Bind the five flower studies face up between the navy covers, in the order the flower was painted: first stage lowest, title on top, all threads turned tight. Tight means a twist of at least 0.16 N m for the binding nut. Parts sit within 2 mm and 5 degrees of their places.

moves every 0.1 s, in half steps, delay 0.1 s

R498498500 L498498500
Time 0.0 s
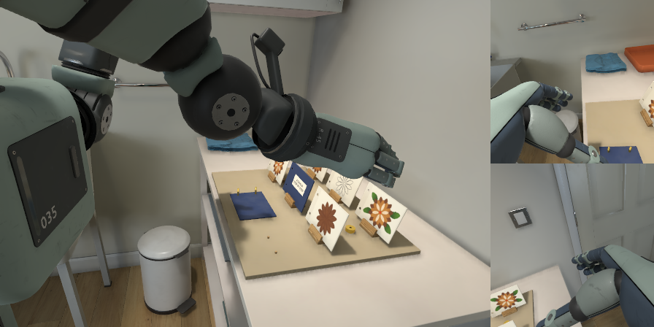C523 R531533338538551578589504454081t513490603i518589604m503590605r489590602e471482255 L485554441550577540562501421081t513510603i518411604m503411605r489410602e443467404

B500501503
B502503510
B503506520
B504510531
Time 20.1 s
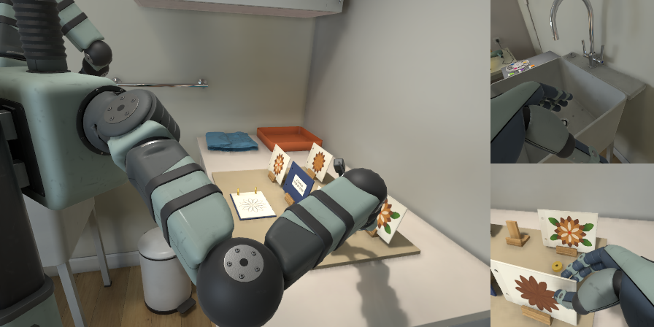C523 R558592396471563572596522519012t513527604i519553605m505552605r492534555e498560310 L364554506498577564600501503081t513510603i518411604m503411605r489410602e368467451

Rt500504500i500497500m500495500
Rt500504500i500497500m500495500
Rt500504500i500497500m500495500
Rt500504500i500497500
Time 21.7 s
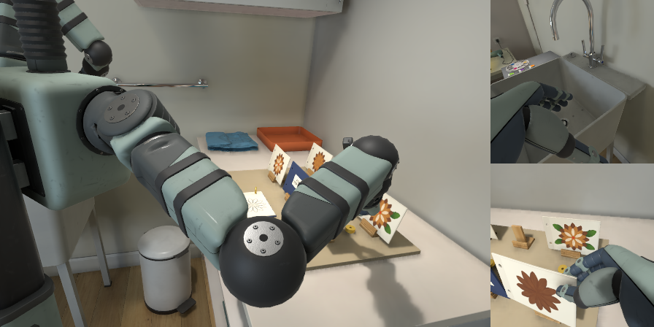C523 R558582398464562570592534517000t513533605i520545605m505544605r492534551e505553313 L364554506498577564600501503081t513510603i518411604m503411605r489410602e368467451

R474476526489500536500r500501498e541450533
R469486531489500536500
R465500535491500536500
R461510537491502534500
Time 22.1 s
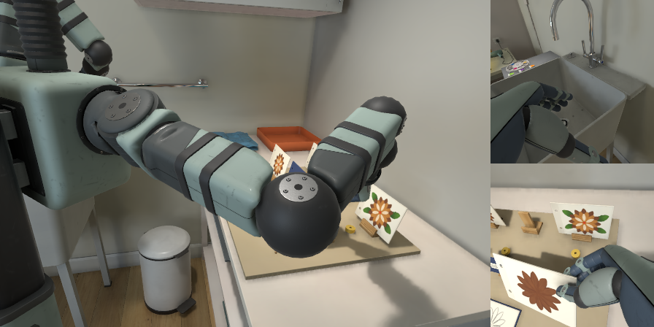C523 R552577403448556565580559513000t513533605i519545605m505544605r492534549e514543320 L364554506498577564600501503081t513510603i518411604m503411605r489410602e368467451

R455520541491502534500r500501499
R453528545491500536500
R451532547491500536500
R451532547491502534500
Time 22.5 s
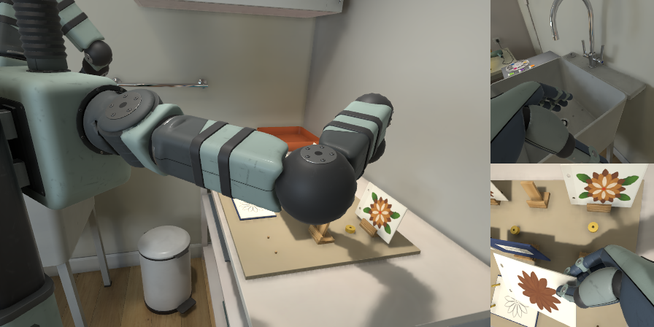C523 R542581412435545562561579507000t513533605i519545605m505544605r492535548e520538328 L364554506498577564600501503081t513510603i518411604m503411605r489410602e368467451

R451530545491502534500
R451530545491502534500
R451532545491502534500
R453532545491500534500
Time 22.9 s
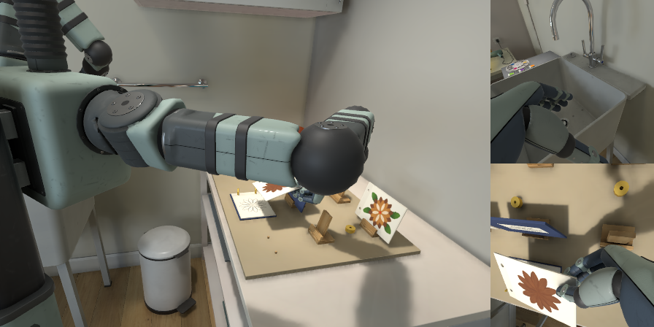C523 R532588422426531560538592500000t513533605i519545605m505544605r492535548e524533337 L364554506498577564600501503081t513510603i518411604m503411605r489410602e368467451

R455534543491500534500
R457534539491502530500
R465534529492502524500
R476532520496502516500
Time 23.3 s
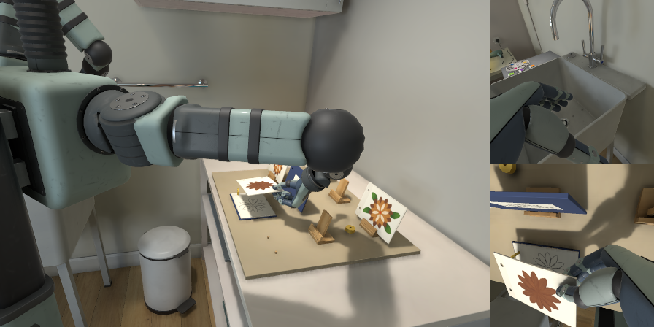C523 R522595432420516558514599492000t513533605i519545605m505544605r492535548e528532348 L364554506498577564600501503081t513510603i518411604m503411605r489410602e368467451

R486524510
R494514502500500502500
hold
R498500500
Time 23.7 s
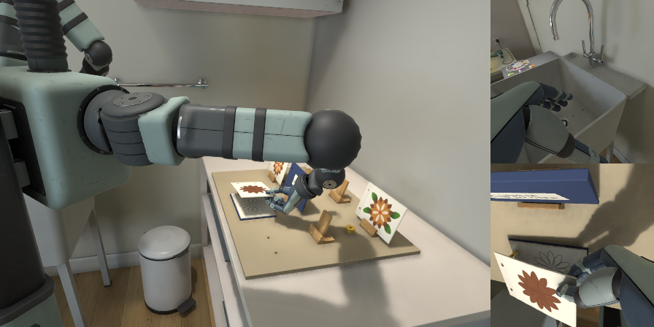C523 R519601434420511558506599490000t513533605i519545605m505544605r492535548e529534353 L364554506498577564600501503081t513510603i518411604m503411605r489410602e368467451

Rt499507497
hold
hold
R498500498
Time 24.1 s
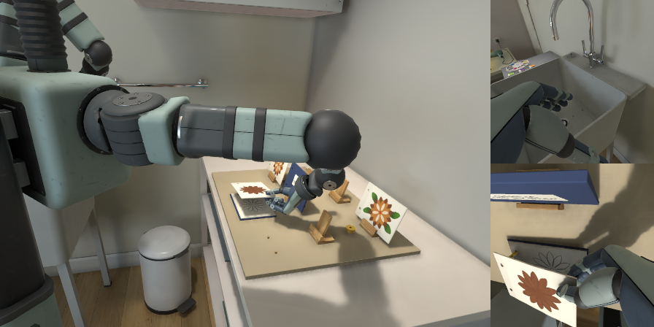C523 R519601435420511558506599490000t512533604i519545605m505544605r492535548e529534353 L364554506498577564600501503081t513510603i518411604m503411605r489410602e368467451

R498502498502500498500
R498506498506500496500
R498508498508500496500
R498510496506502496500
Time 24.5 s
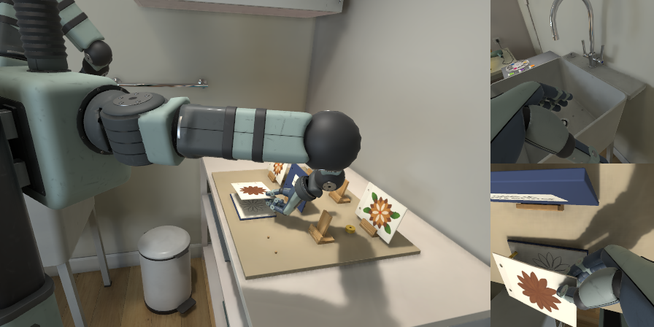C523 R519602434420511559507599492000t512533604i519545605m505544605r492535548e529534353 L364554506498577564600501503081t513510603i518411604m503411605r489410602e368467451

R498510498504502494500
R496510500500500494500
R496510500496500494500
R496508500494500494500
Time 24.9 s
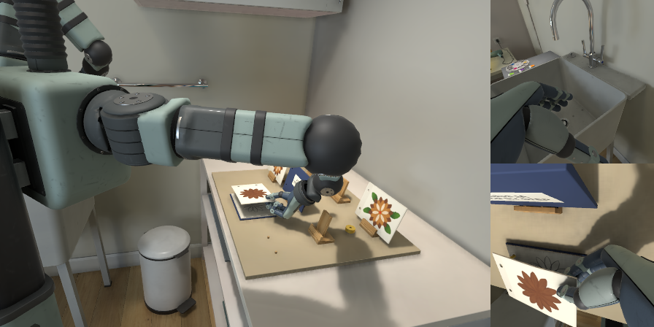C523 R519604434420512559511599495000t512533604i519545605m505544605r492535548e529535351 L364554506498577564600501503081t513510603i518411604m503411605r489410602e368467451

R496506502494500494500
R496504500496500496500
R496502500498500498500
hold
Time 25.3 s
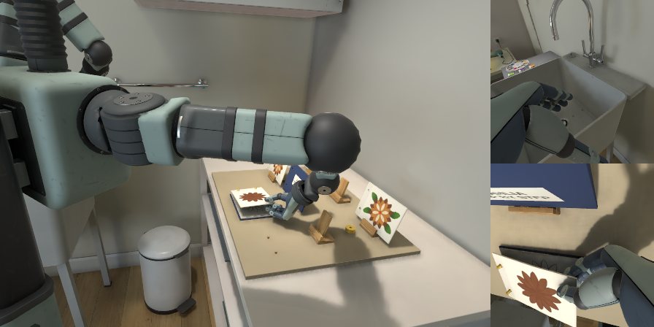C523 R518606434421517559514599491000t512533604i519545605m505544605r492535548e529535353 L364554506498577564600501503081t513510603i518411604m503411605r489410602e368467451

hold
hold
Rt500504499i500499499m500498499
R498498498498500498500t501500500i500499500m500499500
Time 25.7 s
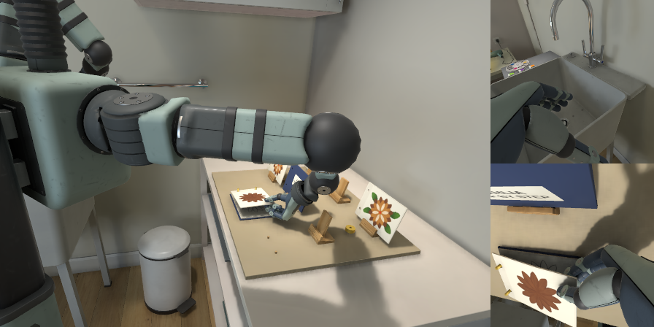C523 R518607434421517559515598490000t512533604i519545605m505544605r492535548e529535353 L364554506498577564600501503081t513510603i518411604m503411605r489410602e368467451

R498498498496500496500t500499500i500501500m500501500
R498498500496500496500m500501500
R496498500496500496500t499499500i500502500m500502500
R496498500494500494500
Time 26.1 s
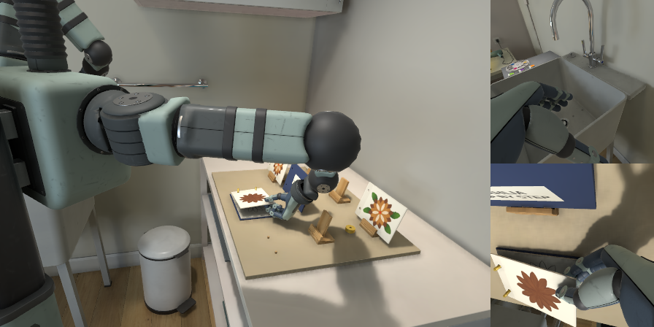C523 R518607434421520558517598488001t513531604i519546605m505545606r492535548e529534353 L364554506498577564600501503081t513510603i518411604m503411605r489410602e368467451

R496498502488500488500t500495500i500505500m500505500
R496500502482498482500i500505500m500506500r500499503
R494500504478498478500r500499505
R494500504476500476500
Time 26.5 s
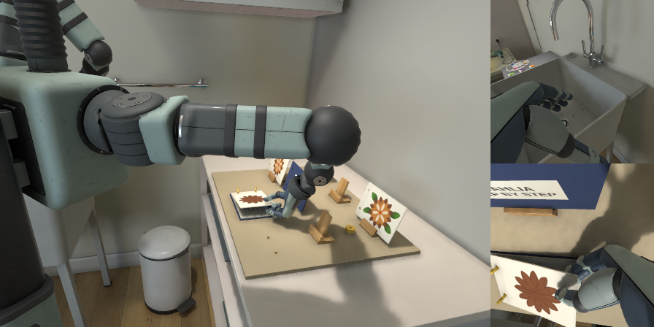C523 R518607434423532556525595480009t512528604i519550605m505549606r492535549e530532356 L364554506498577564600501503081t513510603i518411604m503411605r489410602e368467451

R494502504474500474500r500499504
R494502502474498474500r500499503
R498500498478498478500
R500500490482500482500
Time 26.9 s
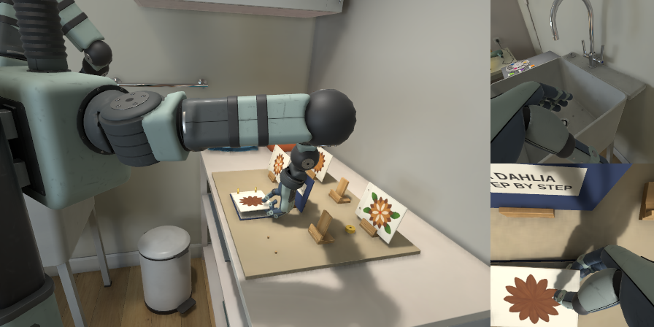C523 R518609435431555547542583463013t512527604i519552605m505552606r492534554e530527364 L364554506498577564600501503081t513510603i518411604m503411605r489410602e368467451

R504500478490500490500e500500502
R507498468
R507494466
R506488474
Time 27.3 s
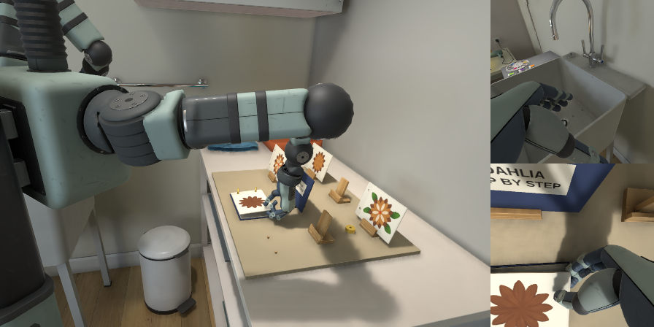C523 R519609431436564542548576457013t512527604i519552605m505552606r492533555e530526365 L364554506498577564600501503081t513510603i518411604m503411605r489410602e368467451

R504488484
R502488492
hold
hold
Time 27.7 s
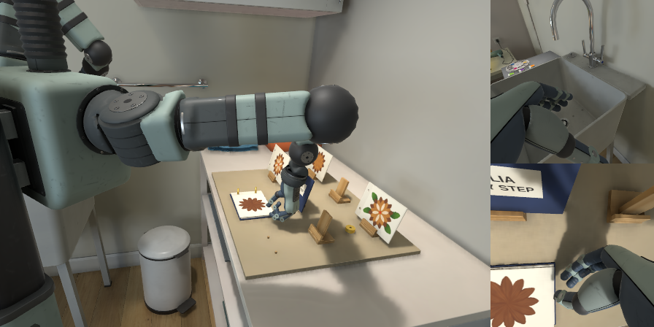C523 R521607427436564542548576457013t512527604i519552605m505552606r492533555e529526361 L364554506498577564600501503081t513510603i518411604m503411605r489410602e368467451

hold
R500486500500500498500
R502472504502500496500t500499500i501501500m500502500
R512452514506498494500t500496500i501503500m500504500
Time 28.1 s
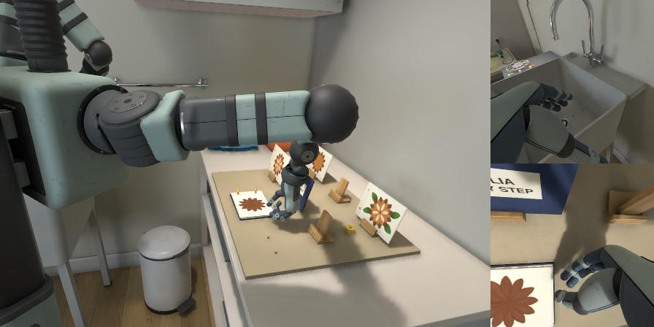C523 R521606427436565542549576457013t512527604i519552605m505552606r492533555e529525360 L364554506498577564600501503081t513510603i518411604m503411605r489410602e368467451

R522436524508496492500
R533424537512494486500
R541422549514492482500t500499500
R547426557516492480500e491456530
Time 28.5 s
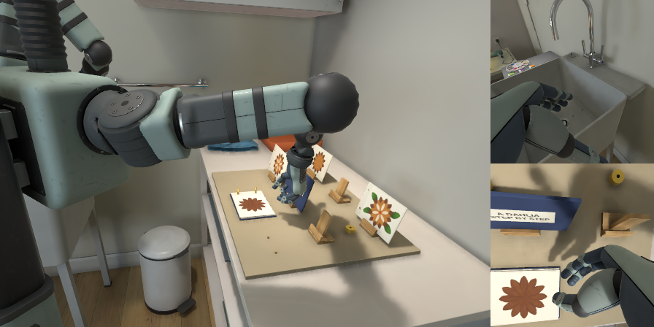C523 R526593432440566544555575463020t512523604i520555605m505555606r492533555e529520361 L364554506498577564600501503081t513510603i518411604m503411605r489410602e368467451

R551434559518492478500e491462530
R553446561520490478500
R555458565520490476500
R561476569520490474500
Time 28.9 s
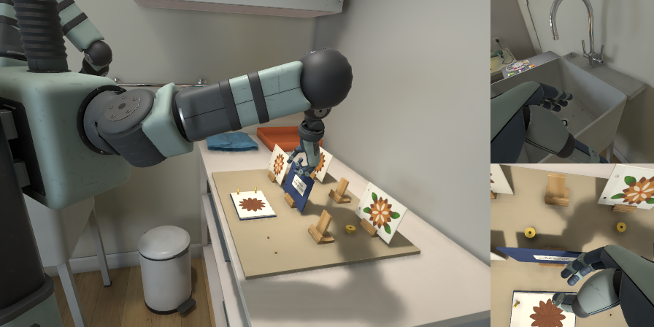C523 R537580446447569549568569476020t512523604i520555605m505556606r492533555e527513366 L364554506498577564600501503081t513510603i518411604m503411605r489410602e368467451

R563490571522490474500
R565500573523488472500
R567506573523488472500
R567508575523490472500
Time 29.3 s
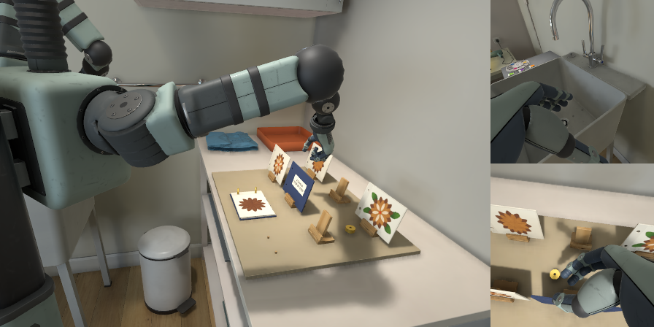C523 R552577462456570556582557493020t512523604i520555605m505556606r492533555e526513375 L364554506498577564600501503081t513510603i518411604m503411605r489410602e368467451

R567510575523490472500
R567510575523490472500
R565512573523490472500
R555514563520490476500
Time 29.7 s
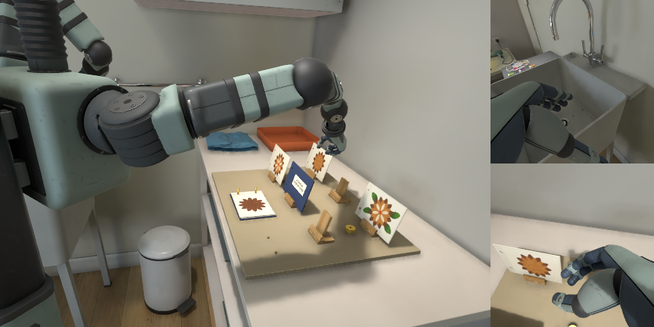C523 R567578479465568565592539509020t512523604i520555605m505556606r492533555e525519386 L364554506498577564600501503081t513510603i518411604m503411605r489410602e368467451

R541518549516492480500
R525514532512496486500
R510510516508498492500
R502504504
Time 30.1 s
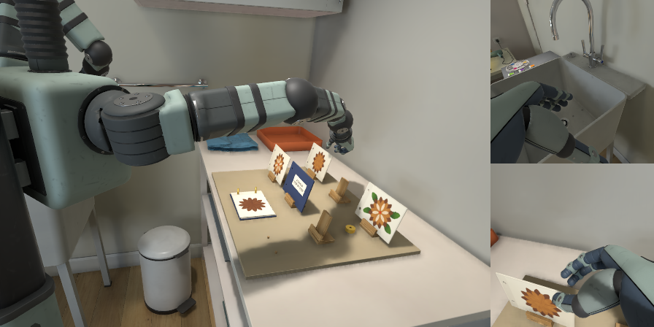C523 R577582491470564570595524519020t512523604i520555605m505556606r492533555e523528397 L364554506498577564600501503081t513510603i518411604m503411605r489410602e368467450

hold
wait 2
R498498498
hold
R496504498
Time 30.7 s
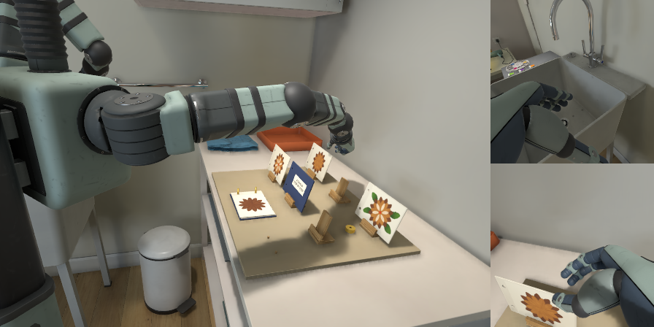C523 R577583491471564571596522519020t512523604i520555605m505556606r492533555e523529398 L364554506498577564600501503081t513510603i518411604m503411605r489410602e368467450

R494512496
R492522496500500502500
R490530496t500502500i500498500m500497500
R488534496t500505500i500495500m500495500
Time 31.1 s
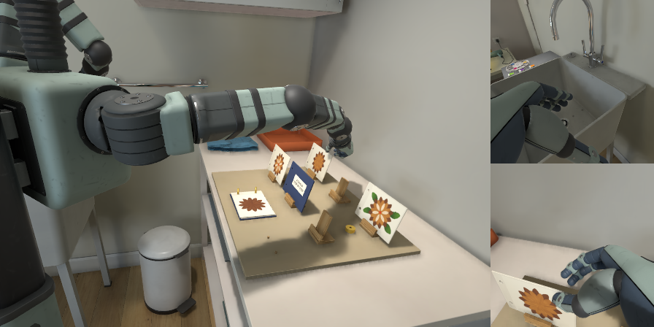C523 R577587491470564571595523519020t512523604i520555605m505556606r492533555e523531398 L364554506498577564600501503081t513510603i518411604m503411605r489410602e368467450

R488532494t501505499i499497499m500497499
R490522496t500501500i499498500m500498500
R494510498t500502500i500497500m500496500
R496504498t500503500i500496500m500495500
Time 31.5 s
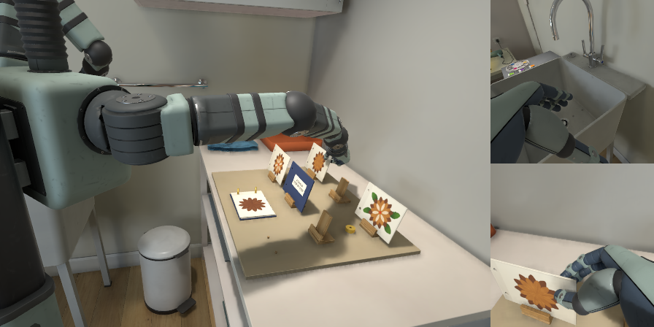C523 R575593491470563571595523519012t513527604i520552605m505552605r492533555e524534397 L364554506498577564600501503081t513510603i518411604m503411605r489410602e368467450

Rt500504500i500495500m500494500
Rt500504500i500495500m500494500
Rt500504500i500495500m500495500
Ri500495500
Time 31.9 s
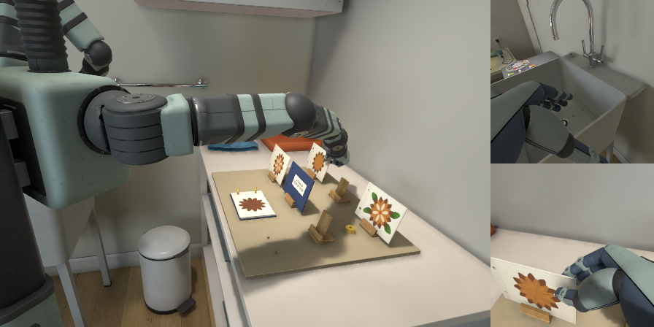C523 R575593491470563571595523519002t513531604i520546606m505545606r492533555e523534397 L364554506498577564600501503081t513510603i518411604m503411605r489410602e368467450

Rt500501500i500498500
Rt500504498i499498498m500497498
Rt501509497i499496498m500495497r500500498
Rt501511496i499497498
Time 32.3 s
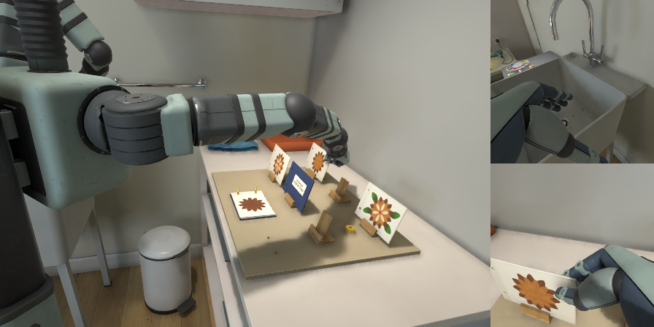C523 R575593491470563571595523519000t513531604i520543606m505543605r492533555e524534397 L364554506498577564600501503081t513510603i518411604m503411605r489410602e368467450

R498490498t501509497r500500497
R500480498
R500466496500500502500t501507498r500500498
R498452492498500506500r500500498
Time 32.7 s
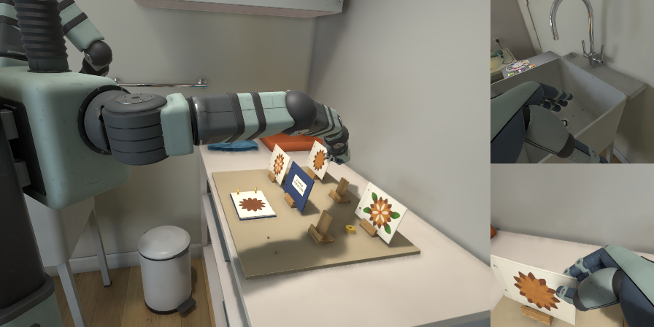C523 R575591491470563571595523519000t513532604i520544605m506543605r492533552e524533397 L364554506498577564600501503081t513510603i518411604m503411605r489410602e368467450

R486438482496500514500r500500498
R469432471494500524500r500500498
R459432461493502530500r500501498
R451438453491502532500e505458464
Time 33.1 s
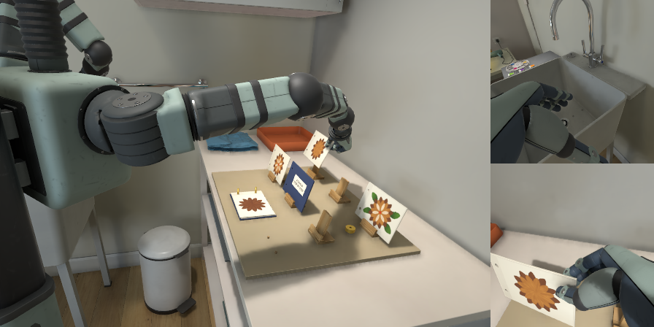C523 R571578486462561569591536518000t513532604i520544605m506543605r492534550e525524393 L364554506498577564600501503081t513510603i518411604m503411605r489410602e368467450

R445450449489500534500
R443462445489500534500t500507498i499497499m499497499r500501499
R439474443491500534500
R435484439491500534500
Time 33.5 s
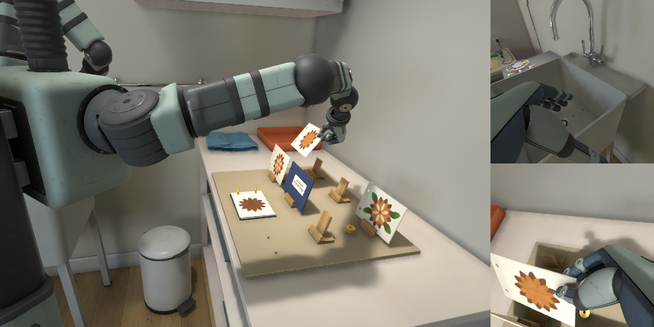C523 R560568475449556565580559513000t513532604i520544605m506543606r492535548e526516383 L364554506498577564600501503081t513510603i518411604m503411605r489410602e368466451

R433494437491500534500
R433498435491500534500
R431502435491500534500
R431504437489500534500
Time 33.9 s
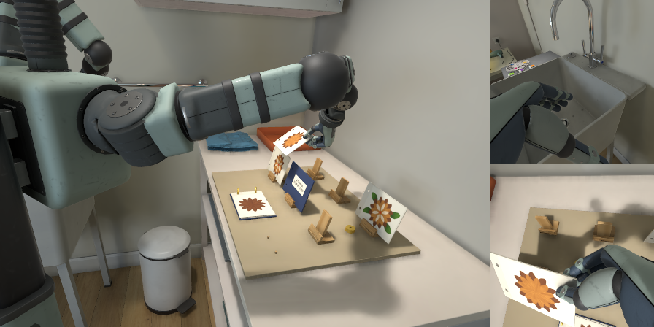C523 R546566461436545562562578507000t513532604i520544605m505543606r492535548e527515370 L364554506498577564600501503081t513510603i518411604m503411605r489410602e368466451

R435514441489500534500
R441524443491500532500
R445540447493500532500
R449552453493500530500
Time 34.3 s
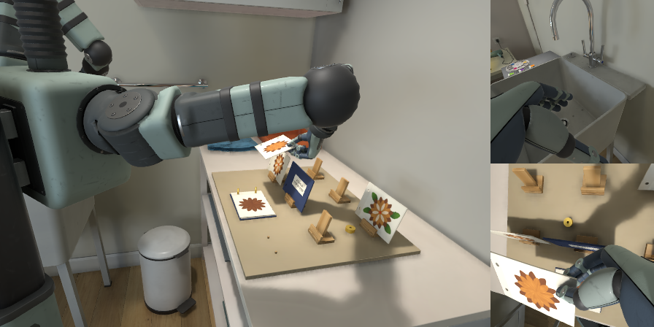C523 R532570448427533559541591501000t513532604i520544605m505543606r492535548e528518359 L364554506498577564600501503081t513510603i518411604m503411605r489410602e368467451

R455568457491502528500
R459578463490502526500
R463582467492500524500
R469582471494500522500
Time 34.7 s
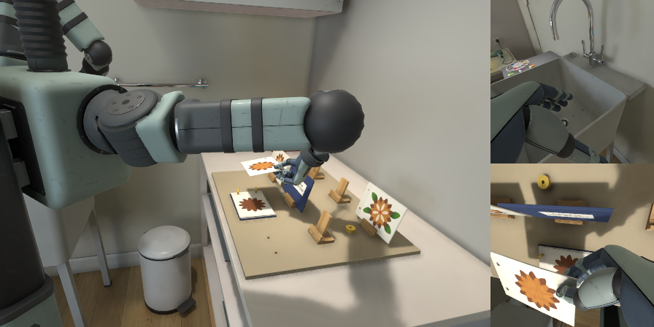C523 R523585439422521559521598494000t513532604i520544605m505543606r492535548e528526352 L364554506498577564600501503081t513510603i518411604m503411605r489410602e368467451

R476570476496500516500
R484556484498500510500
R490536492498500506500
R496518498
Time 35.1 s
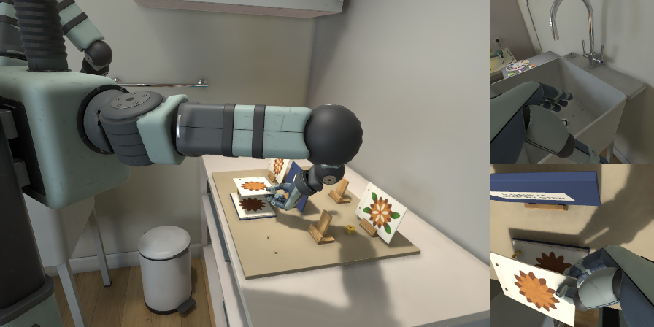C523 R519599434420513558510599491000t513532604i520544605m505543606r492535548e529532352 L364554506498577564600501503081t513510603i518411604m503411605r489410602e368467451

R498506500
hold
hold
R498500498
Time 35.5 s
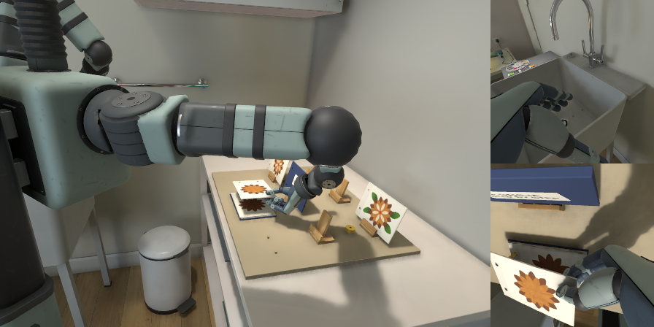C523 R519601434420513558509599491000t513532604i520544605m505543606r492535548e529532353 L364554506498577564600501503081t513510603i518411604m503411605r489410602e368467451

R498502498500498500500
R498508498498496498500
R498512498496494498500
R496512498494496496500
